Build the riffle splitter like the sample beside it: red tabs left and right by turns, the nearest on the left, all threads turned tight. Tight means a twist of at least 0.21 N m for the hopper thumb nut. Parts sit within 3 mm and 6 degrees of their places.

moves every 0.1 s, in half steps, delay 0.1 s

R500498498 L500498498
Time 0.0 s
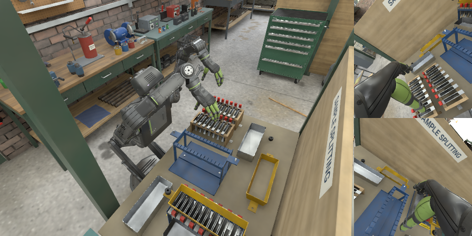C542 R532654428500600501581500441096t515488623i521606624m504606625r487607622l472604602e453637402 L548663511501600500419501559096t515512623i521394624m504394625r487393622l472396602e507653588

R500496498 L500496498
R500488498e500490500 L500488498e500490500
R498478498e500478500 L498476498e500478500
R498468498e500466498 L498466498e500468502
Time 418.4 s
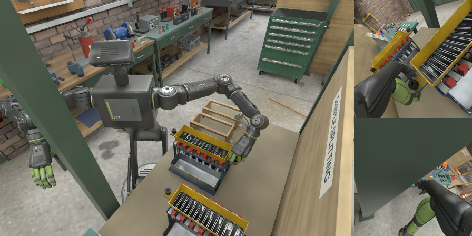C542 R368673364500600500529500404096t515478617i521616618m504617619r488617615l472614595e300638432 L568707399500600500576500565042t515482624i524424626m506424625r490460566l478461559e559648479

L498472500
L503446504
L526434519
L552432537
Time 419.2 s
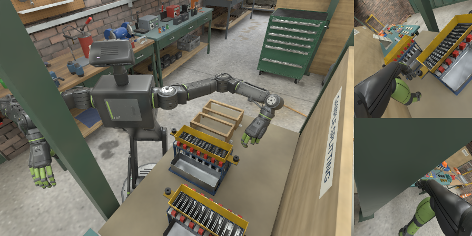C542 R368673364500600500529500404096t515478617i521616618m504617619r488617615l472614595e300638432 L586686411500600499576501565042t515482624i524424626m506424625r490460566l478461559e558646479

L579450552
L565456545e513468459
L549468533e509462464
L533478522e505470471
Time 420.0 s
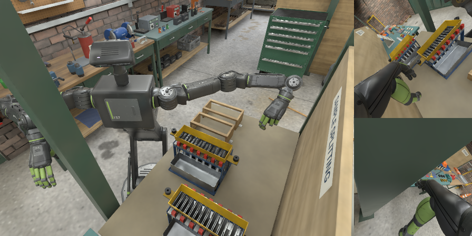C542 R368673364500600500529500404096t515478617i521616618m504617619r488617615l472614595e300638432 L606673425500600500576500565042t515482624i524424626m506424625r490460566l478461559e562637467

hold
L498498498
hold
hold
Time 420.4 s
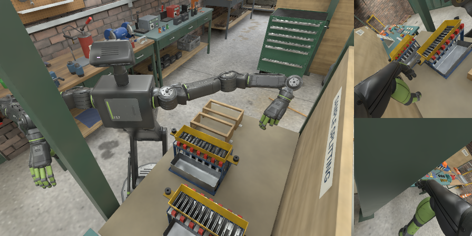C542 R368673364500600500529500404096t515478617i521616618m504617619r488617615l472614595e300638432 L606673425500600500576500565042t515482624i524424626m506424625r490460566l478461559e562637467

hold
hold
hold
hold
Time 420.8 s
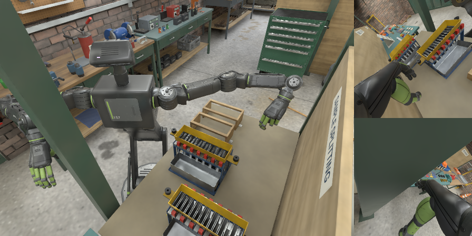C542 R368673364500600500529500404096t515478617i521616618m504617619r488617615l472614595e300638432 L606673425500600500576500565042t515482624i524424626m506424625r490460566l478461559e562637467

hold
hold
hold
hold
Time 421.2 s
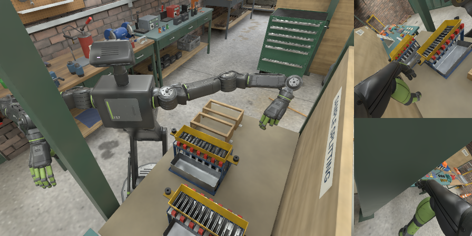C542 R368673364500600500529500404096t515478617i521616618m504617619r488617615l472614595e300638432 L606673425500600500576500565042t515482624i524424626m506424625r490460566l478461559e562637467

done
